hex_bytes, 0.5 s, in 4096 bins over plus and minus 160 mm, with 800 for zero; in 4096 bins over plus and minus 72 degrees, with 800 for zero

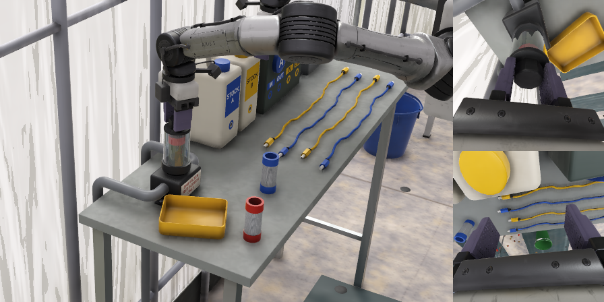R 152 719 1821, 0 100 0, 47 0 88, 94. L -66 763 1476, 0 100 0, 50 0 -87, 36. Camera 948, 3 49 87, 100 -5 0

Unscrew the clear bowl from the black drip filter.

8008008008008008000008017FF7E98037FE15FFD6
